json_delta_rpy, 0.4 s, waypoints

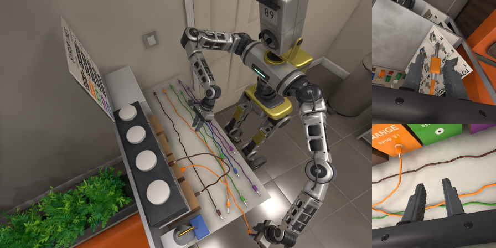R 479 5 1027, 58 13 -81, -2 -98 -18, 27. L 478 542 772, 31 -22 -93, 92 30 24, 30. Base. Camera 660 432 1821, -16 -50 -85, -88 47 -12

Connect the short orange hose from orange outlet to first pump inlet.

{"right": {"position": {"x": 0.3, "y": 0.0, "z": -0.1}, "rotation": {"roll": 0.2, "pitch": -0.2, "yaw": 0.0}}, "left": {"position": {"x": 8.6, "y": -10.7, "z": -10.1}, "rotation": {"roll": -2.6, "pitch": 0.0, "yaw": 0.4}}, "base": {"forward": 0.1, "left": 0.0, "turn_left": 0.0}}
